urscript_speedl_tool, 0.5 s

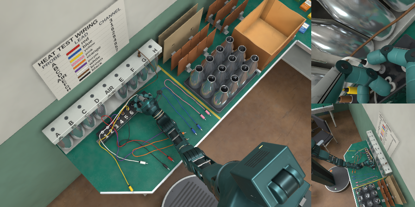R -94 1427 644, -67 30 68, 26 95 -17, 21, tips 0 29 104, 14 8 135, -10 6 135. Base. Camera 1505, 1 92 39, 100 -1 0

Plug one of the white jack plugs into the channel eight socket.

speedl(in_tool([-0.001, 0.015, 0.004, 0.00, 0.01, 0.00]), a=5)
rq_move(246)
set_thumb([0.000, 0.000, 0.002])
set_index([0.000, 0.000, 0.000])
set_middle([0.000, 0.000, 0.000])
set_base([0.000, 0.000, 0.000])
